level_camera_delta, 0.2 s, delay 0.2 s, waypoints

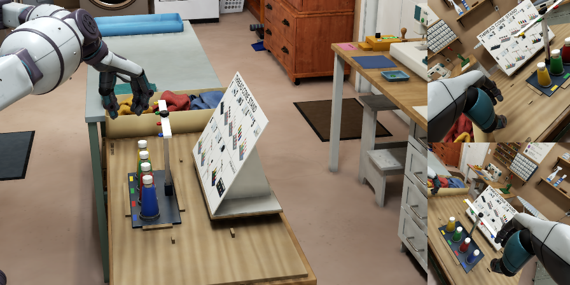R -234 606 1560, 0 100 0, 86 0 52, 40, tips 21 28 153, 33 88 155, 9 88 155. L -308 784 2052, 1 100 -1, -100 1 6, 36, tips 22 -30 154, 34 -86 155, 9 -86 155. Base. Camera 971, -1 41 91, 100 2 0

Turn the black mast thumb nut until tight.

R501501501500500500501t501499500i500500500 L501501501500500500501t500500500i500499500m500500500 B500500500
